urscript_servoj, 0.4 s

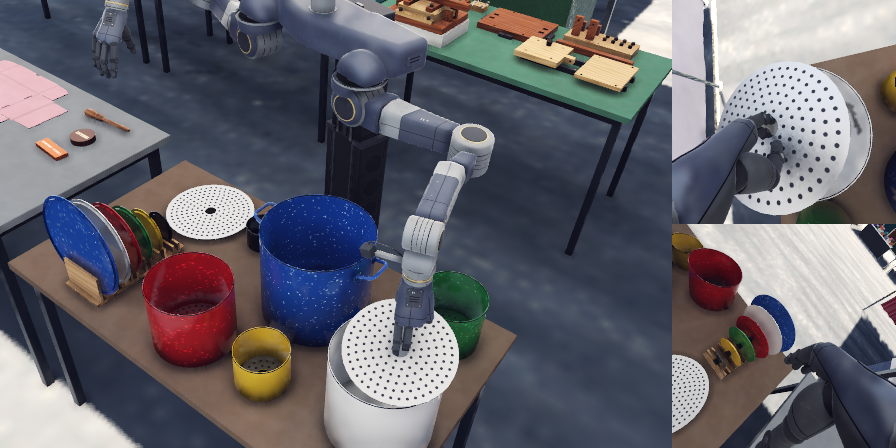R joints 88 97 -65 90 112 -89 -26, 403 -402 521, -12 -8 -99, 81 57 -14, 96, tips 15 -12 123, 21 106 124, 4 106 125, -13 107 122, -28 104 102. L joints 101 88 -93 71 86 -82 15, 275 616 325, -39 -36 -85, -60 -60 53, 30, tips 23 -76 100, 24 -131 109, 4 -110 125, -10 -38 59, -21 -37 54. Torso joints 670. Base. Camera 1007 1223 1345, -50 -58 -64, -78 62 5
servoj([1.5380, 1.6972, -1.1319, 1.5776, 1.9493, -1.5569, -0.4593]) # right
rq_move(0) # right
set_thumb([0.015, -0.012, 0.123]) # right
set_index([0.021, 0.106, 0.124]) # right
set_middle([0.004, 0.106, 0.125]) # right
set_ring([-0.013, 0.107, 0.122]) # right
set_little([-0.028, 0.104, 0.102]) # right
servoj([1.7571, 1.5294, -1.6166, 1.2352, 1.5085, -1.4303, 0.2604]) # left
rq_move(176) # left
set_thumb([0.023, -0.076, 0.100]) # left
set_index([0.024, -0.131, 0.109]) # left
set_middle([0.004, -0.110, 0.125]) # left
set_ring([-0.010, -0.038, 0.059]) # left
set_little([-0.021, -0.037, 0.054]) # left
set_torso([0.670])
set_base([0.000, 0.000, 0.0000])

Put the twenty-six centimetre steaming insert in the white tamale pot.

servoj([1.5389, 1.6966, -1.1320, 1.5779, 1.9493, -1.5569, -0.4600]) # right
servoj([1.7662, 1.5299, -1.6158, 1.2582, 1.5032, -1.4263, 0.2707]) # left
rq_move(178) # left
set_index([0.031, -0.137, 0.103]) # left
set_middle([0.000, -0.103, 0.127]) # left
set_little([-0.020, -0.038, 0.054]) # left
set_base([0.000, 0.000, 0.0003])
